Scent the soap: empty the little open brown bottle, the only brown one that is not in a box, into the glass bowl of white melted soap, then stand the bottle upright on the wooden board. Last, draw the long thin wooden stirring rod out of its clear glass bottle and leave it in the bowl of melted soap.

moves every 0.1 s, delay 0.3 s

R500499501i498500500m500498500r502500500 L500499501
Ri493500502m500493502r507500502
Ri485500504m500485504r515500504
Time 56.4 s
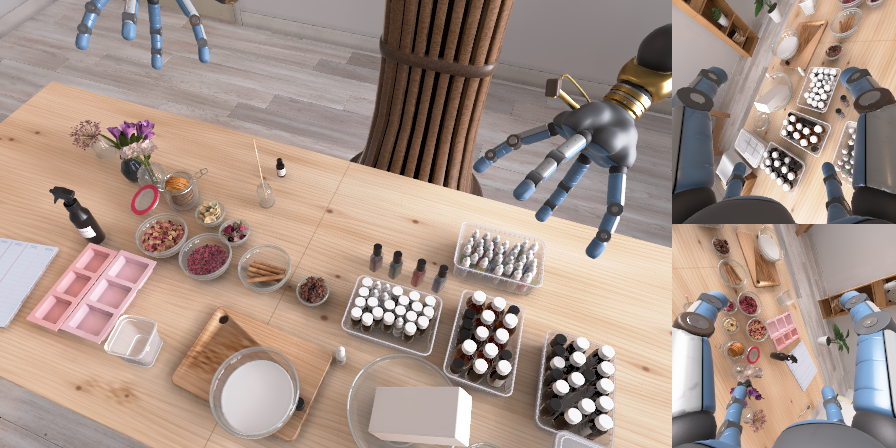C552 R406624454493568427402482493196t500390679i609500679m500609679r391500679e421651578 L578643373440565453438499578195t500610679i610500679m500390679r390500679e708607462

Ri485500504m500485504r515500504
Ri485500503m500485503r515500503
Ri485500503m500485503r515500503
Ri485500502m500485502r515500502
Ri485500501m500485501r515500501
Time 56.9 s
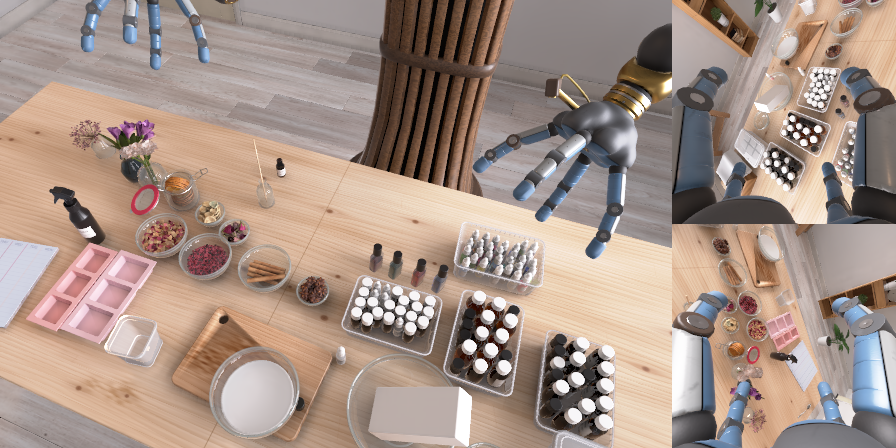C552 R406624454493568427402482493187t500390679i596500682m500596682r404500682e421651578 L578643373440565453438499578195t500610679i610500679m500390679r390500679e708607462

Ri485500501m500485501r515500501
Ri485500500m500485500r515500500
Ri485500500m500485500r515500500
Ri485500499m500485499r515500499
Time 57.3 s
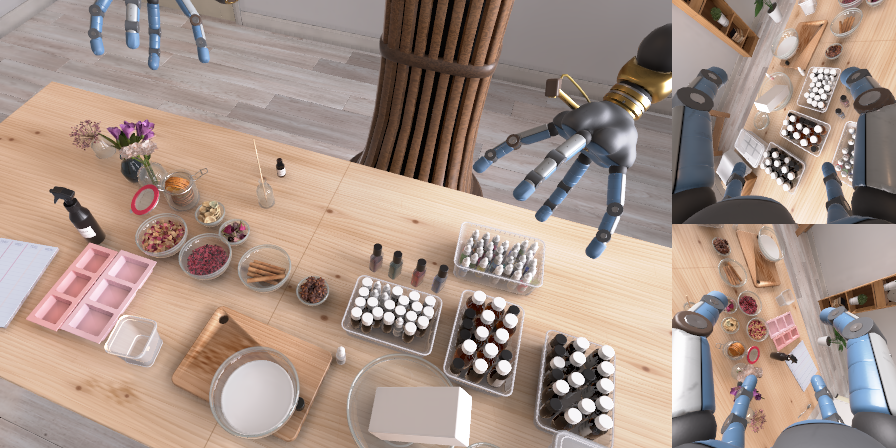C552 R406624454493568427402482493169t500390679i578500685m500578685r422500685e421651578 L578643373440565453438499578195t500610679i610500679m500390679r390500679e708607462

Ri485500498m500485498r515500498
Ri485500498m500485498r515500498
Ri486500497m500486497r514500497
Ri489500497m500486496r511500497
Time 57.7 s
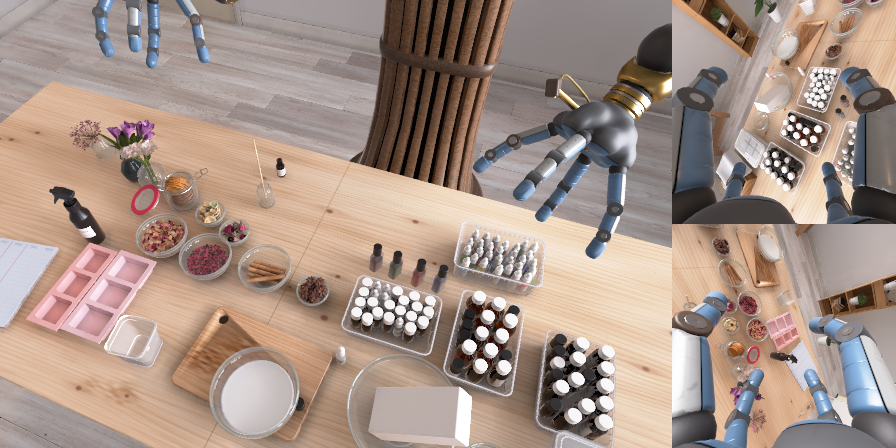C552 R406624454493568427402482493151t500390679i560500685m500560685r440500685e421651578 L578643373440565453438499578195t500610679i610500679m500390679r390500679e708607462

R501499502i493500497m500486496r507500497
Ri495500497m500486495r505500497
R501499502m500487495
Ri498500499m500487494r502500499
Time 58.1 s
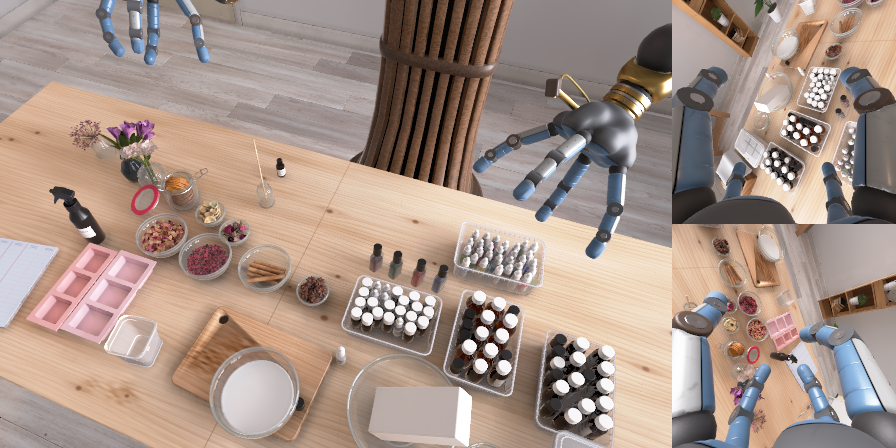C552 R406624454493568427402482493130t500390679i541500681m500540681r459500681e421651578 L578643373440565453438499578195t500610679i610500679m500390679r390500679e708607462

Rm500487494
R501501502500501499500m500488493
R505506504500502496500m500488493
R509513507499505493500m500488492
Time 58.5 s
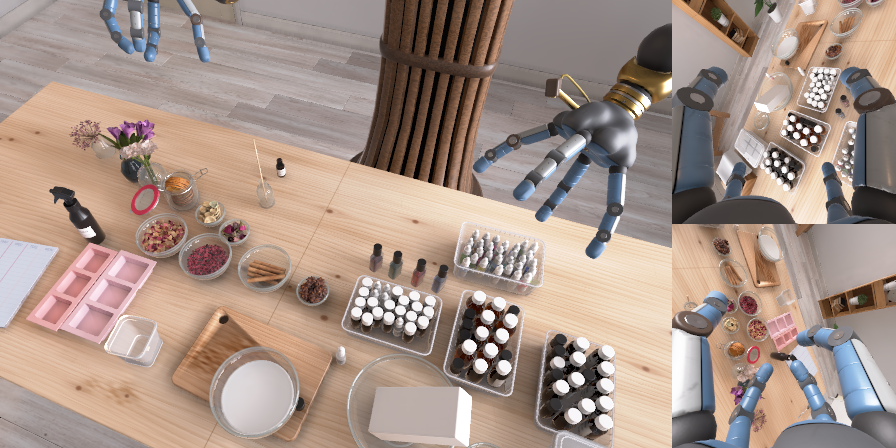C552 R406624455493568427402482493114t500390679i538500679m500523674r462500679e421651578 L578643373440565453438499578195t500610679i610500679m500390679r390500679e708607462

R514520511499508489500m500489492
R518526514500509486500m500489492
R520529514500510485500m500490491e535530503
R520529514500510485500m500490491e539530502
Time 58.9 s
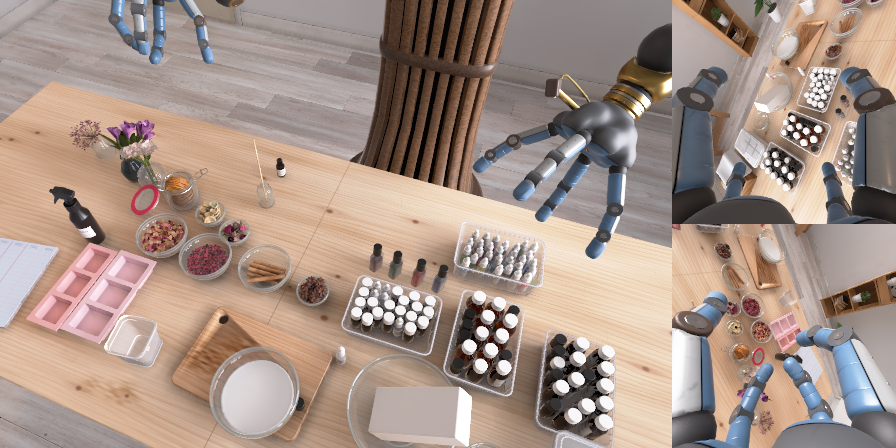C552 R408627456494568427401488497101t500390679i537500679m500510667r463500679e425655578 L578643373440565453438499578195t500610679i610500679m500390679r390500679e708607462

R520529514500510484500m500490490e543530499
R519529514500510484500m500491490e547530496
R519529514500510485500m500491490e551529493
R519529514500510485500m500492490e554526489
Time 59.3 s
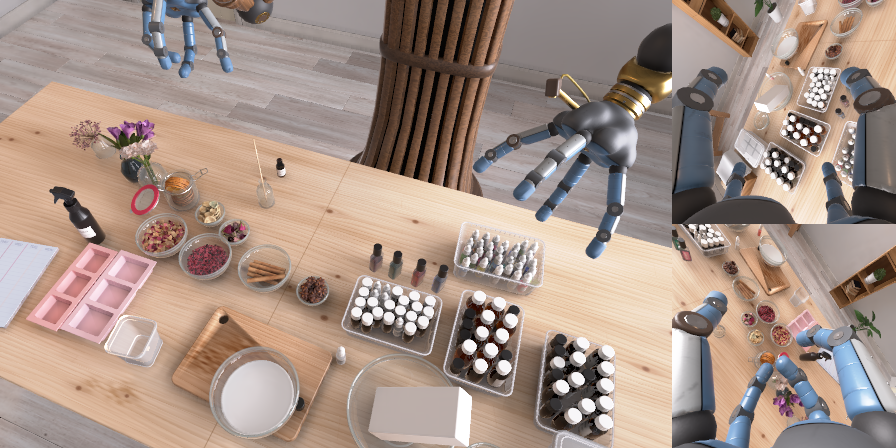C552 R418641462498568427402513514086t500390679i537500679m500496655r463500679e446672579 L578643373440565453438499578195t500610679i610500679m500390679r390500679e708607462

R518527514500510485500m500492489
R517525513501509486500m500493489
R515523512501507488500m500493489
R513521510501506489500m500494489
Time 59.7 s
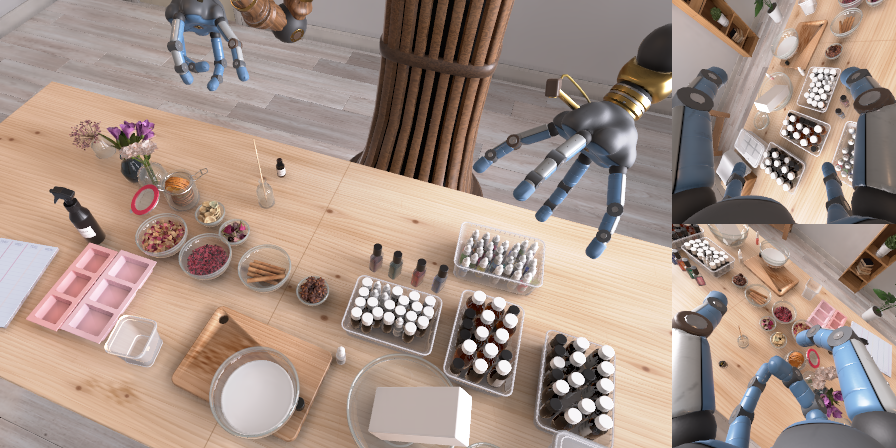C552 R426653468503566425411535528075t500390679i537500679m500485642r463500679e472685574 L578643373440565453438499578195t500610679i610500679m500390679r390500679e708607462

R512519509501507490500m500495489
R513520510501507490500m500496489
R515523512501508488500m500497491e549498470
R516526513501508487500m500499493e545496480
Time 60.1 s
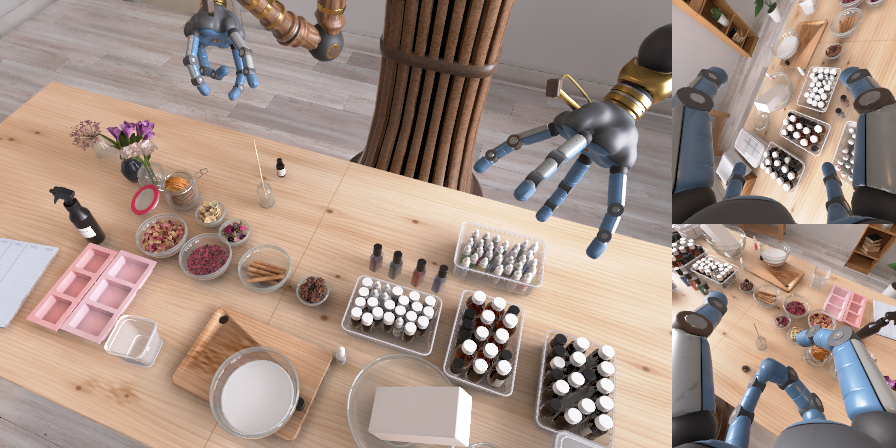C552 R432662472506565424421550536068t500390679i537500679m500478630r463500679e491689564 L578643373440565453438499578195t500610679i610500679m500390679r390500679e708607462

R517529514501509486500m500500494e543494487
R518530515501510485500m500501495e542493493
R519530515501510484500e539492499
R519530515501510484500e536492504
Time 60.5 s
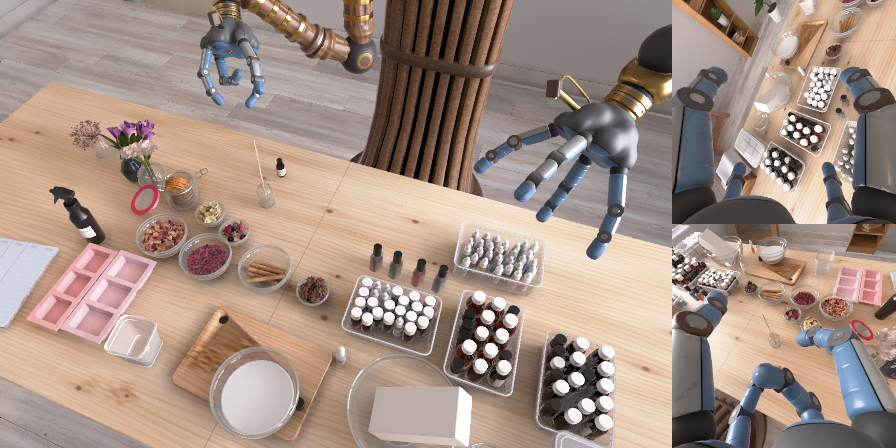C552 R440673476508563423438564546064t500390679i537500679m500474617r463500679e520687547 L578643373440565453438499578195t500610679i610500679m500390679r390500679e708607462

R519531515501510484500e534492508
R518532514500510484500e532491511
R518536513500509485500e531490513
R517540510500508487500e529490506
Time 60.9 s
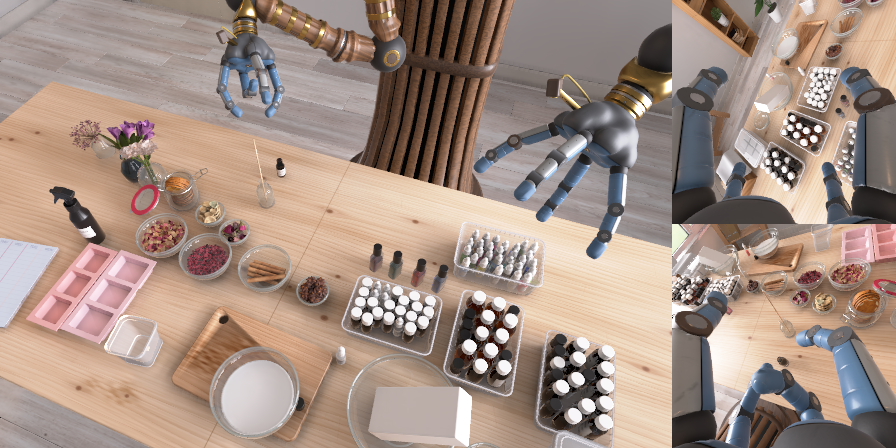C552 R447685482510561421460575552065t500390679i537500679m500474613r463500679e534684547 L578643373440565453438499578195t500610679i610500679m500390679r390500679e708607462

R512542503501506491500e522491499
R507540497501504495500
R503531495
R501521497
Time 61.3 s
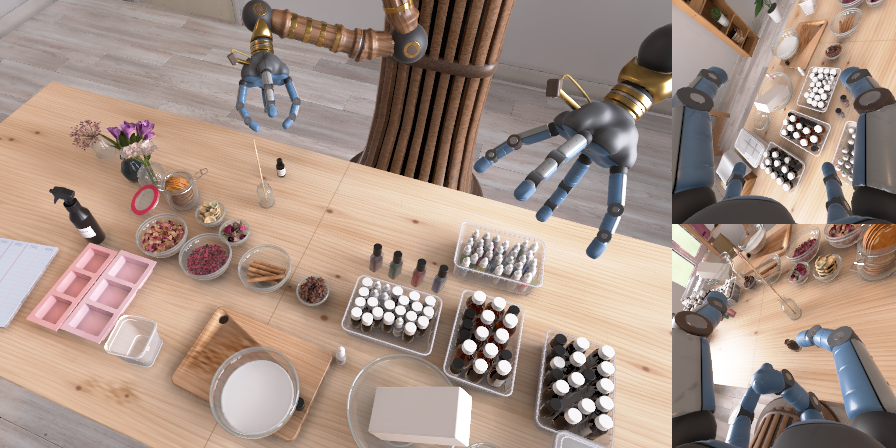C552 R456700487512557419486582556065t500390679i537500679m500474613r463500679e548680551 L578643373440565453438499578195t500610679i610500679m500390679r390500679e707607462

R500509499
hold
R500499501500500500500
hold
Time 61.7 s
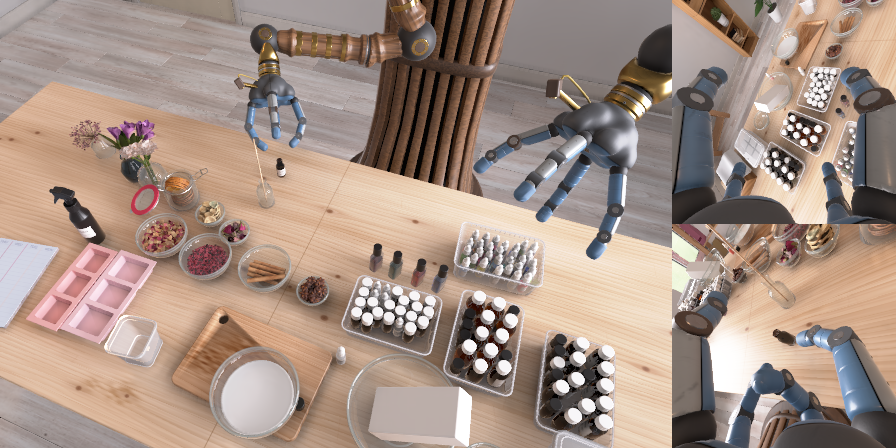C552 R458715484512557419491582556065t500390679i537500679m500474613r463500679e552678550 L578643373440565453438499578195t500610679i610500679m500390679r390500679e707607462

R499502499
R500507491
R502511483
R502513479
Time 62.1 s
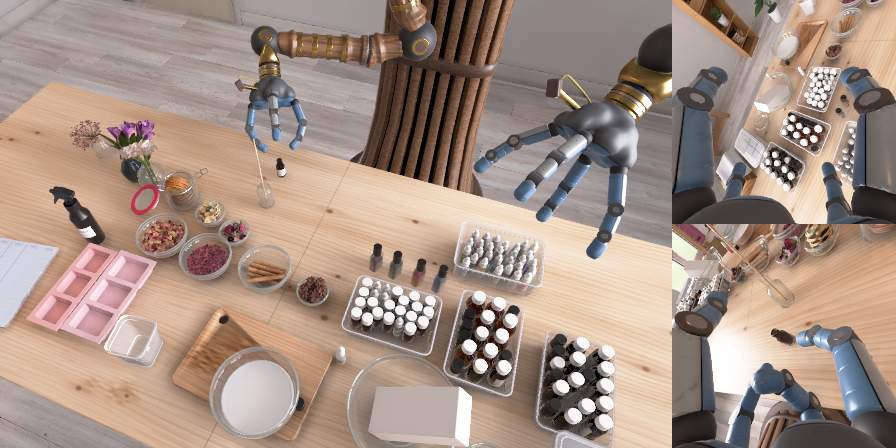C552 R458715484512557419491582557065t500390679i537500679m500474613r463500679e552678550 L578643373440565453438499578195t500610679i610500679m500390679r390500679e707607462

R502513479500499500500
R502510485
R501506492
R501502497
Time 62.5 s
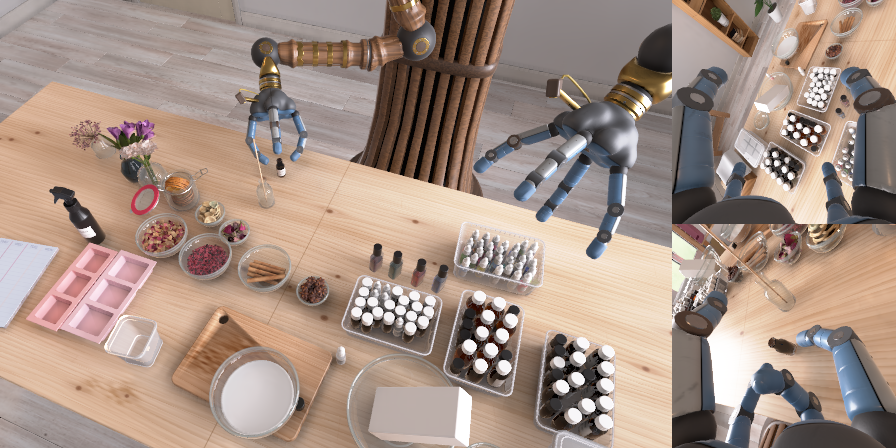C552 R459721475513557419491582557065t500390679i537500679m500474613r463500679e551679551 L578643373440565453438499578195t500610679i610500679m500390679r390500679e707607462

hold
hold
R499500501
hold
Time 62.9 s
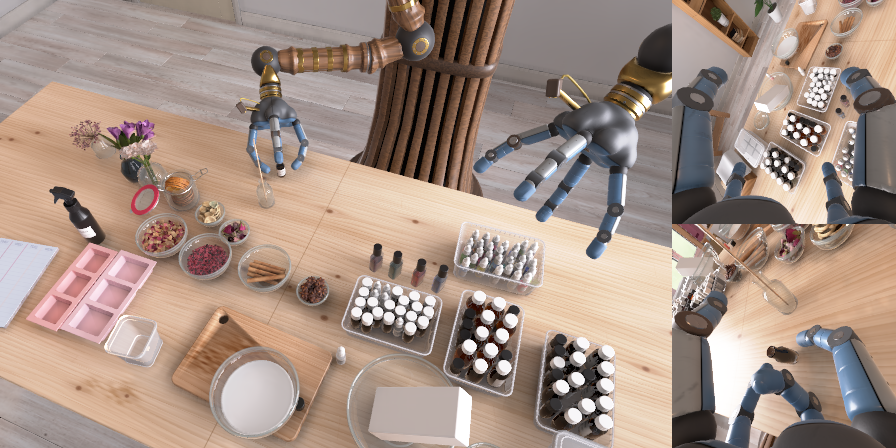C552 R459722473513557419491582556065t500390679i537500679m500474613r463500679e551679551 L578643373440565453438499578195t500610679i610500679m500390679r390500679e707607462

hold
R498500501
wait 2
Ri495500500r505500500
Ri494500501r506500501
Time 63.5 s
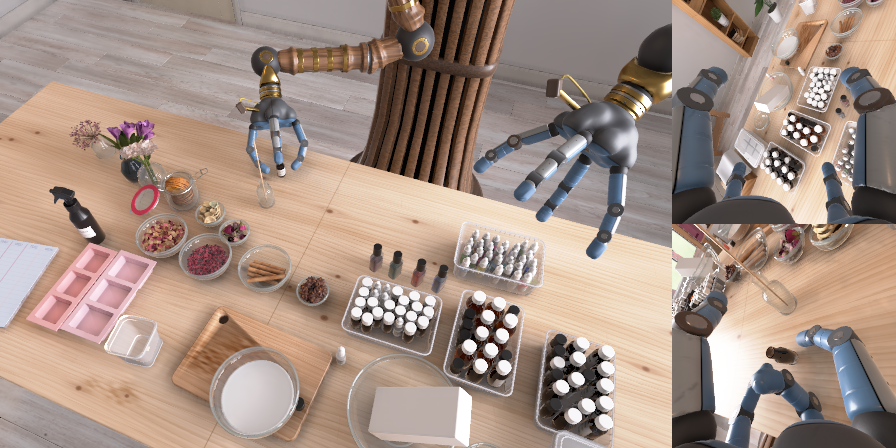C552 R459722473513557419491582557065t500390679i537500679m500474613r463500679e551679551 L578643373440565453438499578195t500610679i610500679m500390679r390500679e707607462

Ri494500501r506500501
Ri494500500r506500500
Ri494500500r506500500
Ri494500500r506500500
Ri494500500r506500500
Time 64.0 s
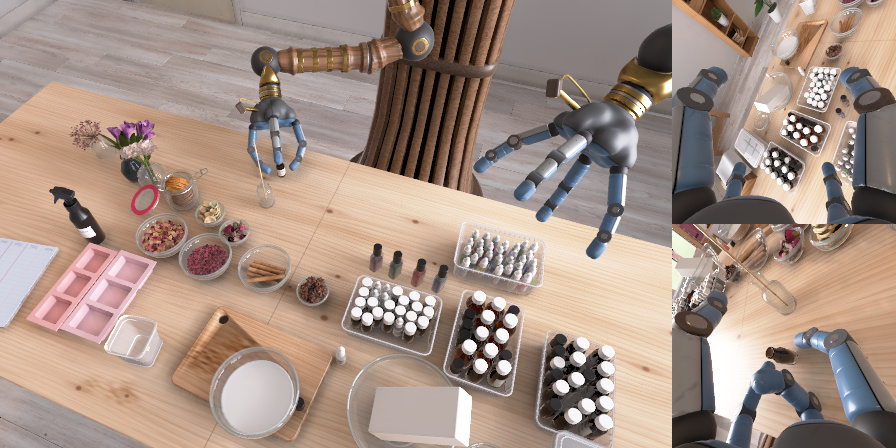C552 R459722473513557419491582557065t500390679i532500680m500474613r468500680e551679551 L578643373440565453438499578195t500610679i610500679m500390679r390500679e707607462

Ri494500500r506500500
Ri494500500r506500500
Ri494500500r506500500
Ri493500499r507500499
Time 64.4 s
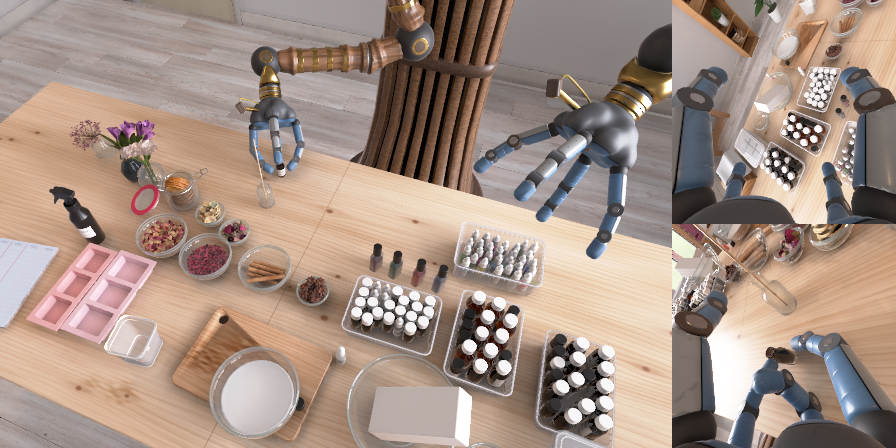C552 R459722473513557419491582557065t500390679i525500680m500474613r475500680e551679551 L578643373440565453438499578195t500610679i610500679m500390679r390500679e707607462

hold
R499498502i493500497r508500497e501499496
R499487501i489500495r511500495
R500474501r512500495
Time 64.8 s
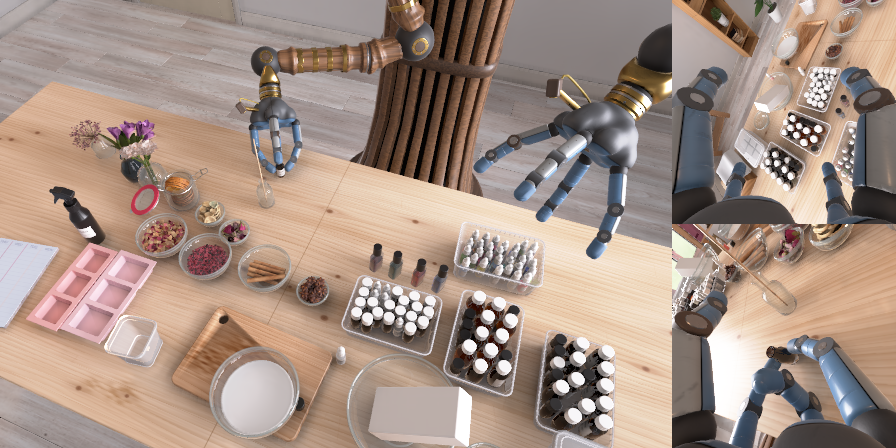C552 R459722473513557419491582557065t500390679i519500681m500474613r481500681e551679551 L578643373440565453438499578195t500610679i610500679m500390679r390500679e707607462

R500460501i488500494r513500494
R500450501i487500493r513500493 L500499502
R499445501r513499493e491504498
R499444501e486506497
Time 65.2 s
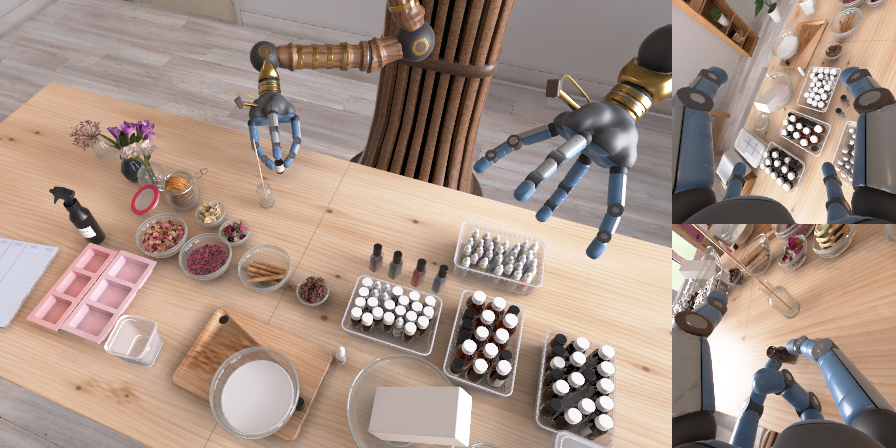C552 R459715473513558419491582557065t500390679i518500681m500475613r482500681e551679550 L578643373440565453438499578195t500610679i610500679m500390679r390500679e707607462

R499444501e481508499
R498445500e473510501
R490448495e458515503
R483451489
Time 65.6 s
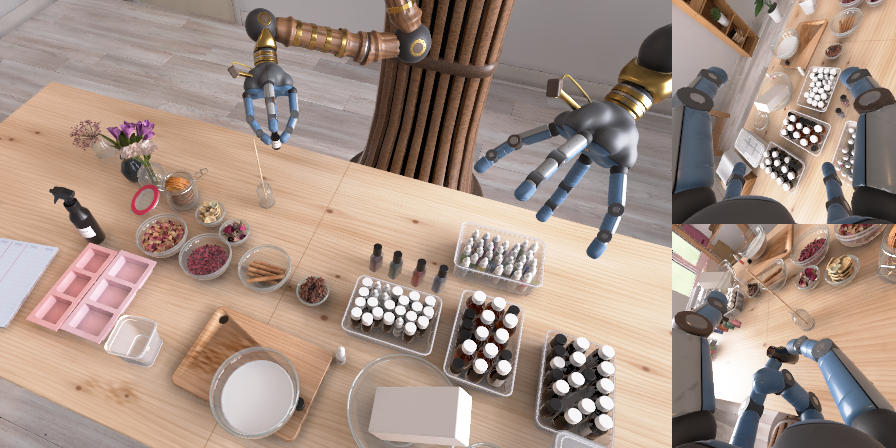C552 R459694473513558419491582557065t500390679i518500680m500474613r483500680e548680550 L578643373440565453438499578195t500610679i610500679m500390679r390500679e708607462

R481456481499500500500
R485461473498500502500
R498470464498500504500e456505507
R511481457497501506500e477502502
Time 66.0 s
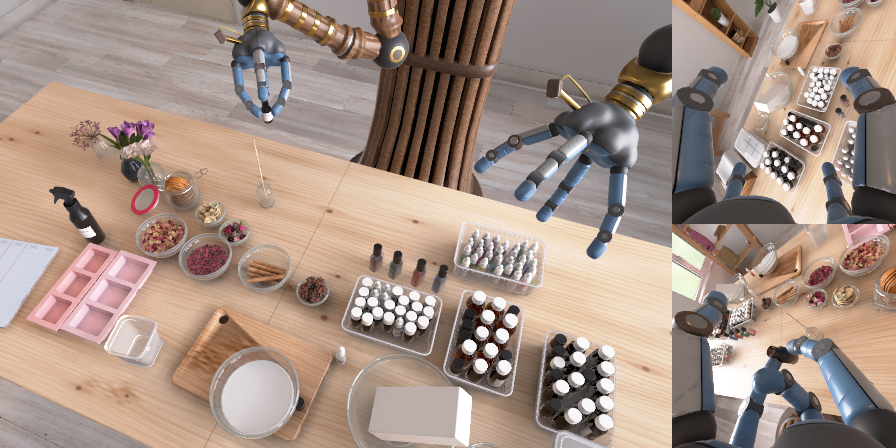C552 R454669469513558420491581558065t500390679i518500680m500474613r483500680e522688553 L578643373440565453438499578195t500610679i610500679m500390679r390500679e708607462

R516493452497501508500e492501501
R516502450497501509500e496500500
R508509449497502508500e490500501
R502514448497502508500
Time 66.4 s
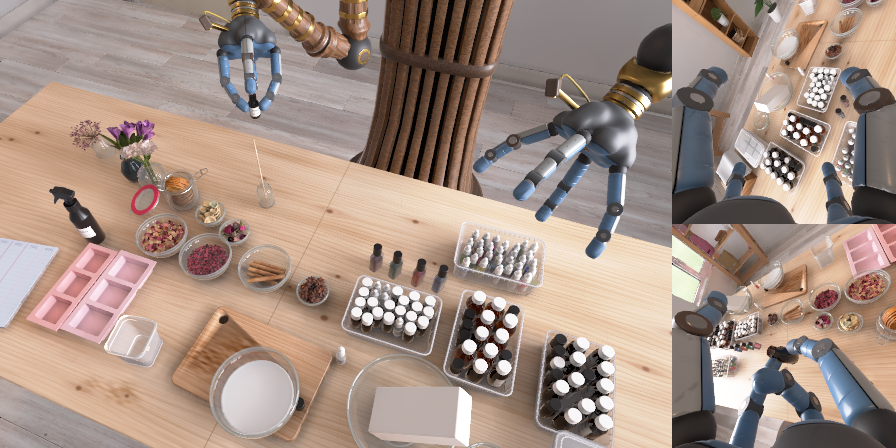C552 R454658455509559419487581557065t500390679i518500680m500475613r483500680e508689555 L578643373440565453438499578195t500610679i610500679m500390679r390500679e708607462

R499515448497501508500
R499515448497501507500
R499515448497501507500
R500515448497501507500e454489487
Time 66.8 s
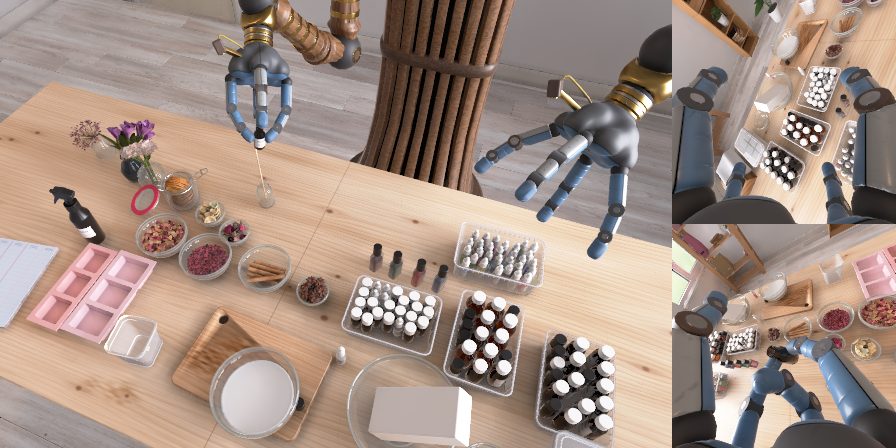C552 R458661432500558418478580556065t500390679i518500680m500475613r483499680e499689556 L578643373440565453438499578195t500610679i610500679m500390679r390500679e708607462

R500515448497501508500e457487481
R499515448497501508500e463485474
R499514448497501507500e470484469
R498514448497501507500e476483466
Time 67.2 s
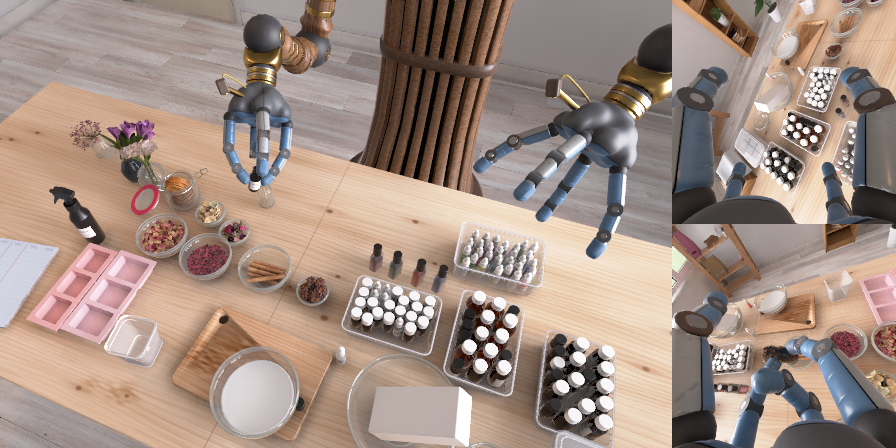C552 R457668409494556417471578555065t500390679i518500680m500475613r483499680e476685553 L578643373440565453438499578195t500610679i610500679m500390679r390500679e708607462

R499515448498501508500e480482463
R499515449498501508500e488482461
R499515450497501507500e501486460
R499514450497501507500e513489460
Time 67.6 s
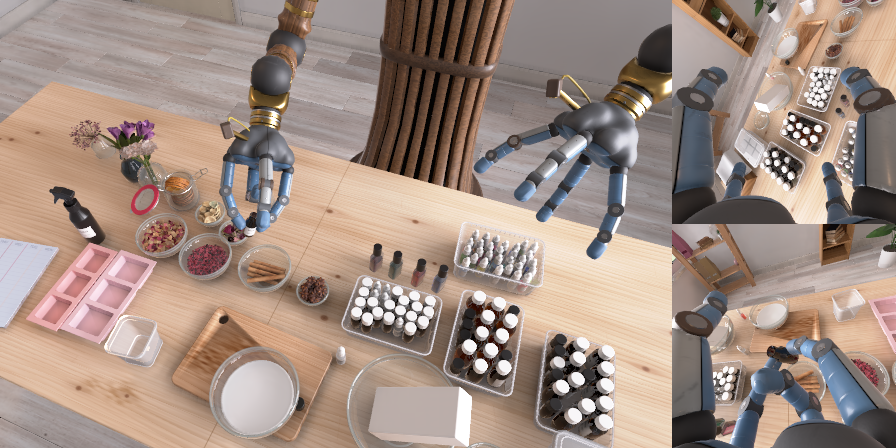C552 R457675382486553417462575554065t500390679i518500680m500475613r483499680e459676535 L578643373440565453438499578195t500610679i610500679m500390679r390500679e708607462

R499514451498501507500e519489458
R499514451498501507500e521488458
R499515452498501507500e523486458
R499514453498501507500e526484457
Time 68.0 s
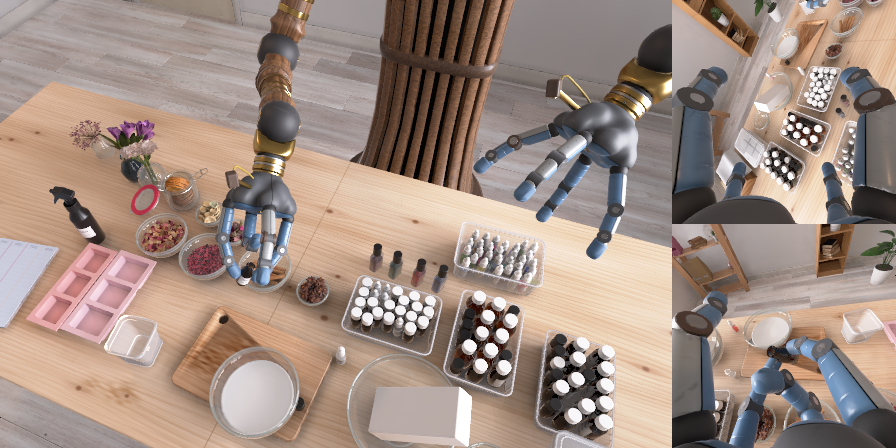C552 R457681359479550416455572554065t500390679i518500680m500475613r483499680e462670518 L578643373440565453438499578195t500610679i610500679m500390679r390500679e708607462

R499513455498501507500e530481457
R499513457498501507500e533477456
R500512463499501506500e532475459
R502510474499501504500e527478468
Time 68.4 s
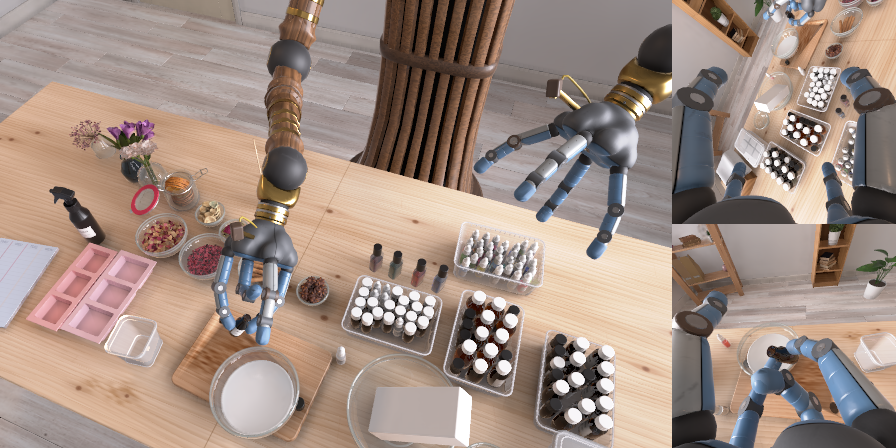C552 R456687340474547416450568553065t500390679i518500680m500475613r483499680e469665504 L578643373440565453438499578195t500610679i610500679m500390679r390500679e708607462

R502506485499500503500e519485478
R500503495
hold
hold
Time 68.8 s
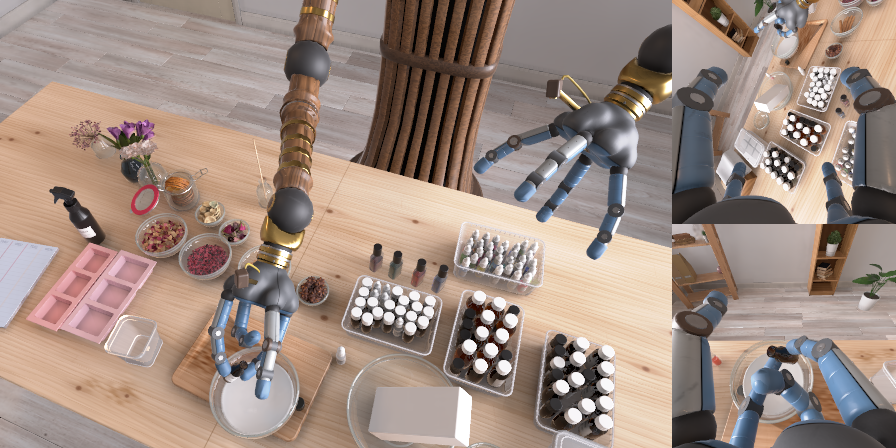C552 R456692322469543415445565553065t500390679i518500680m500475613r483499680e483654486 L578644373440565453438499578195t500610679i610500679m500390679r390500679e708607462

hold
R500499501
hold
R500498502
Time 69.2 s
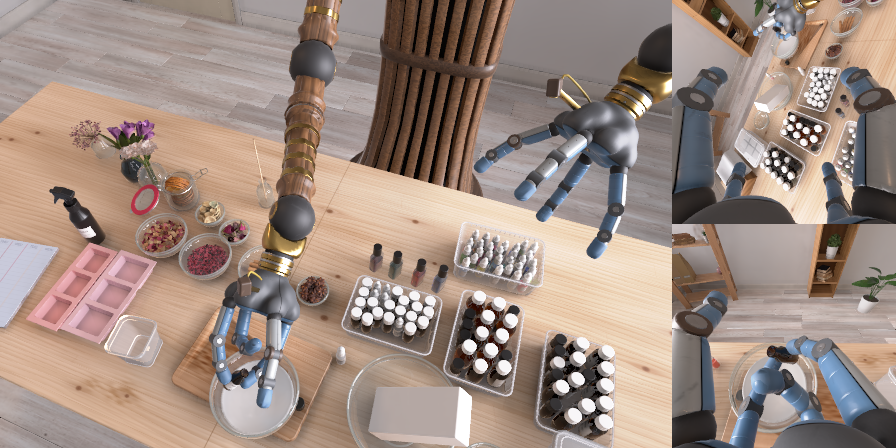C552 R456692321469542415444564553065t500390679i518500680m500475613r483499680e484654486 L578643373440565453438499578195t500610679i610500679m500390679r390500679e708607462

R500498502
hold
hold
R499498502500499502500
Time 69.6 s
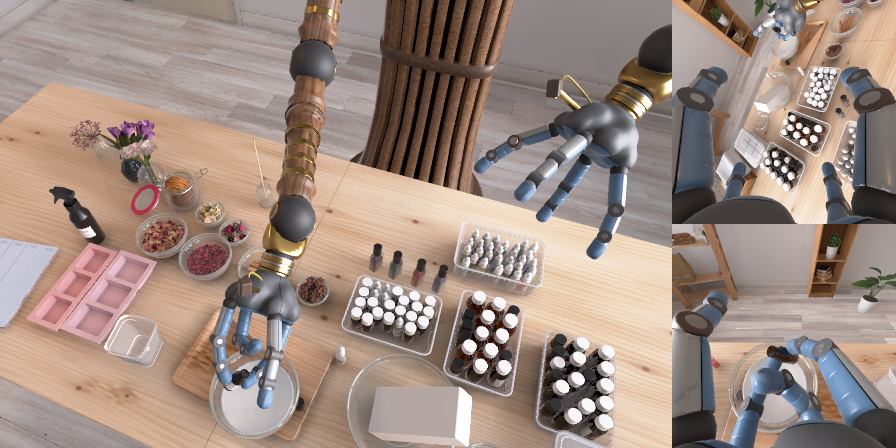C552 R456692321469543415444564553065t500390679i518500680m500475613r483499680e484654486 L578643373440565453438499578195t500610679i610500679m500390679r390500679e708607462

R499498502500498505500e504498497
R499499501501496509500
R499499501502494513500e507498497
R497499501502494515500
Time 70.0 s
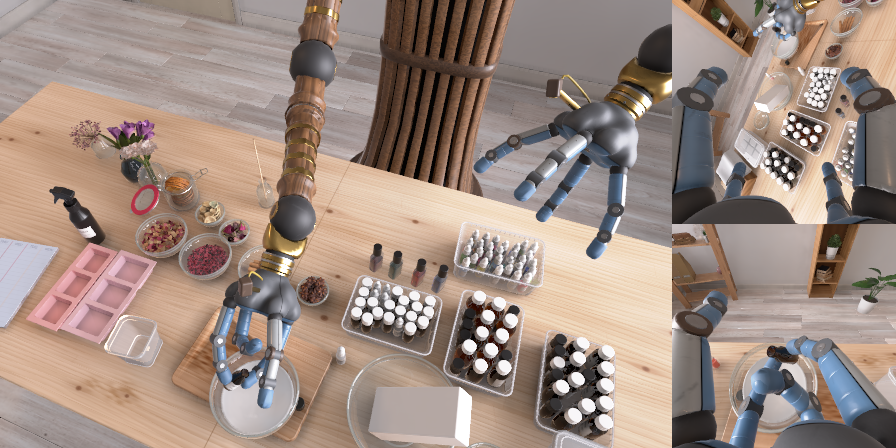C552 R456692321469542415443564552065t500390679i518500680m500475613r483499680e484654486 L578643373440565453438499578195t500610679i610500679m500390679r390500679e708607462

R498499501503494516500e506499497
R497498501503494516500
R498498501503493516500e502498498
R497498502503493517500
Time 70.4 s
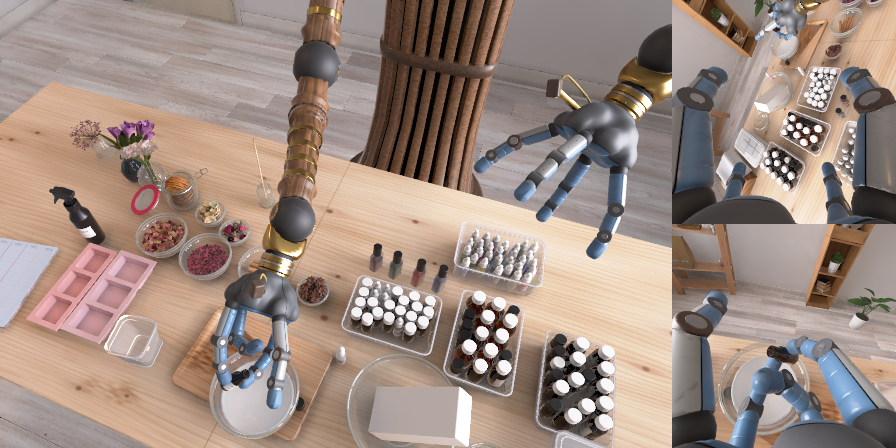C552 R456692321468538413427548548065t500390679i518500680m500475613r483499680e486655486 L578643373440565453438499578195t500610679i610500679m500390679r390500679e708607462

R499499502503494517500
R498498501502495516500
R499497500502494515500
R499498501503495515500
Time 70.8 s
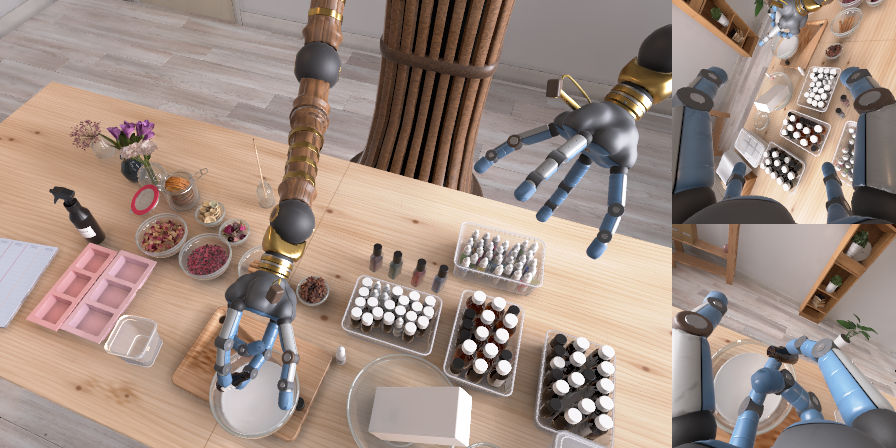C552 R455692320468535412414528543065t500390679i518500680m500475613r483499680e486656486 L578643373440565453438499578195t500610679i610500679m500390679r390500679e708607462

R499497501503495514500
R499496501502496512500
R498495501502497511500
R499495501502497511500
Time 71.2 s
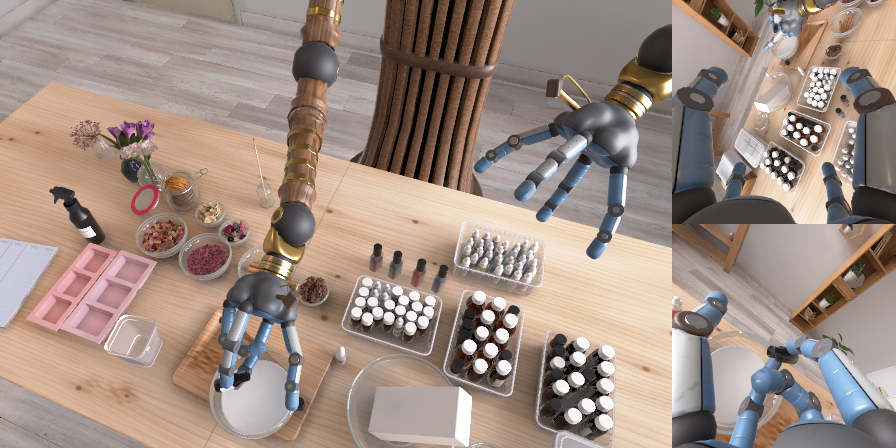C552 R455692320467531411407505536065t500390679i518500680m500475613r483499680e485655487 L578643373440565453438499578195t500610679i610500679m500390679r390500679e708607462

R499494501502497510500
R500495502502497510500
R500495501501497510500
R500495501501497510500e495495497
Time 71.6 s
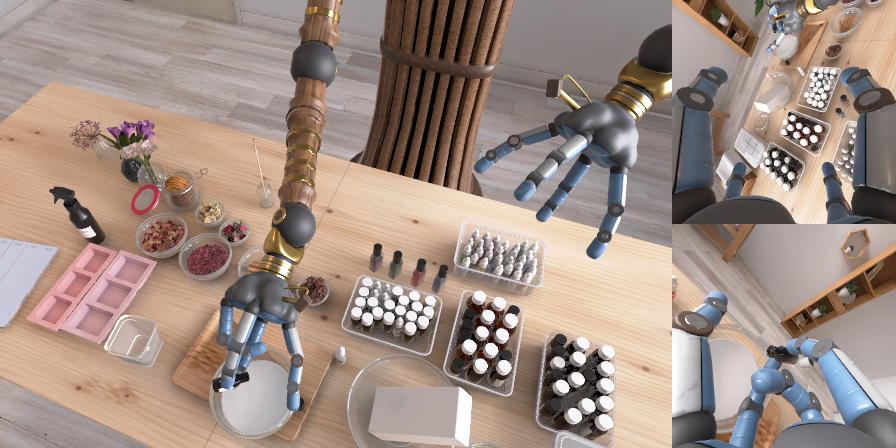C552 R454690319466528410406484530065t500390679i518500680m500475613r483499680e484655487 L578643373440565453438499578195t500610679i610500679m500390679r390500679e708607462

R500494501502497510500
R499495502502497510500
R501495501502497510500
R500495501502497510500
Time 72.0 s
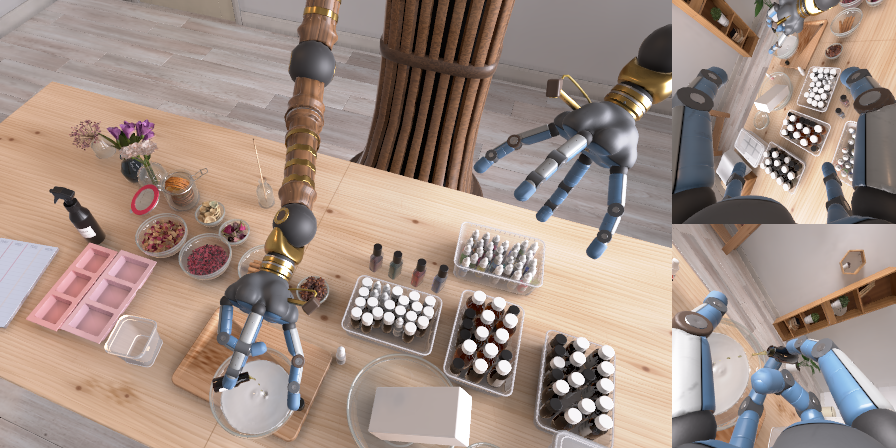C552 R455688319466525409408469525065t500390679i518500680m500475613r483499680e482655487 L578643373440565453438499578195t500610679i610500679m500390679r390500679e708607462

R500494501502497510500
R500494502502498510500
R501494502501498510500
R501495501501498511500
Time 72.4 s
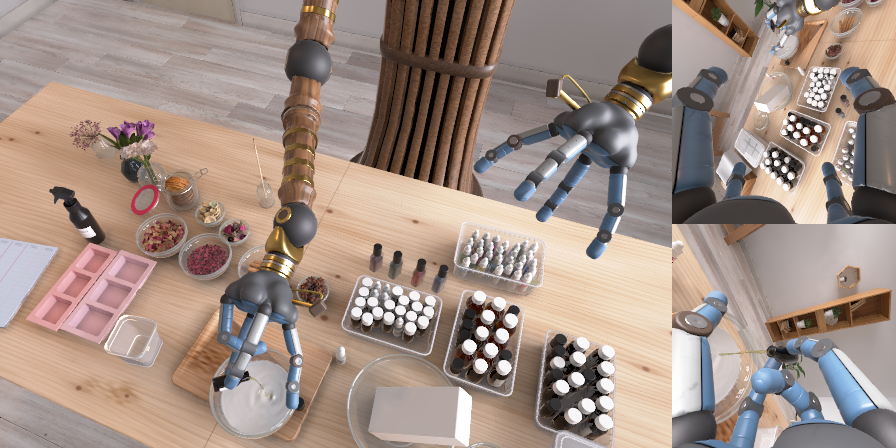C552 R455687319467524409413456521065t500390679i518500680m500475613r483499680e481655487 L578643373440565453438499578195t500610679i610500679m500390679r390500679e708607462

R501495501502498511500
R501494501502497511500
R501494501502497512500
R501494501502498512500
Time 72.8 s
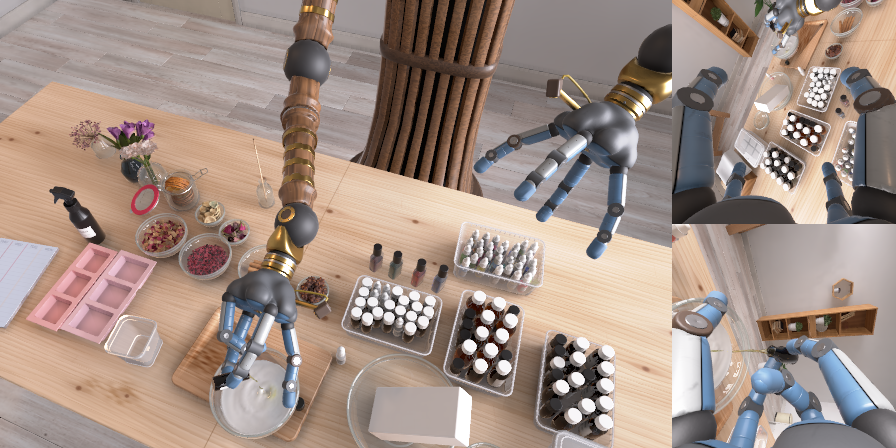C552 R455685319466520408421440516065t500390679i518500680m500475613r483499680e480654487 L578643373440565453438499578195t500610679i610500679m500390679r390500679e708607462

R501494502502498511500
R501495502502499508500
R500497502501499505500
hold
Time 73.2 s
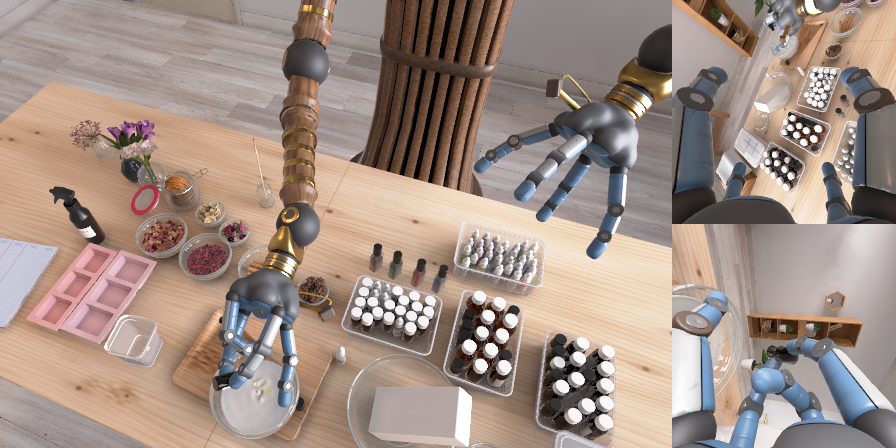C552 R456683318466518408432428511065t500390679i518500680m500475613r483499680e480654487 L578643373440565453438499578195t500610679i610500679m500390679r390500679e708607462

hold
hold
hold
hold
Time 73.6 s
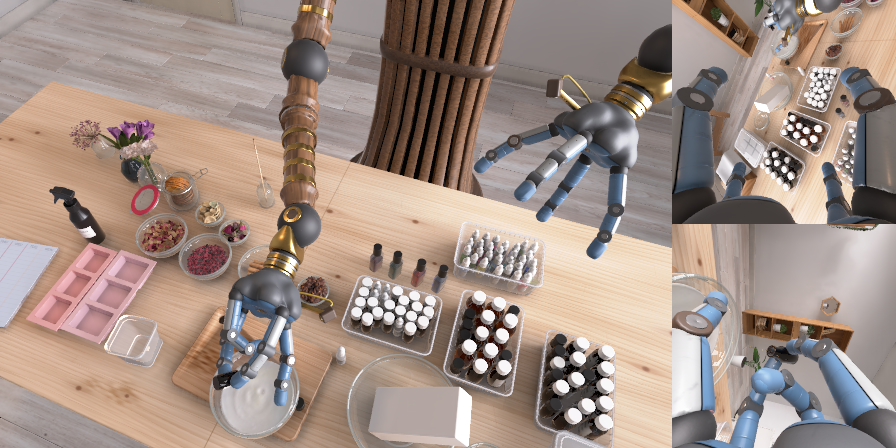C552 R456683318466517407438422509065t500390679i518500680m500475613r483499680e479654487 L578643373440565453438499578195t500610679i610500679m500390679r390500679e708607462

hold
hold
hold
hold
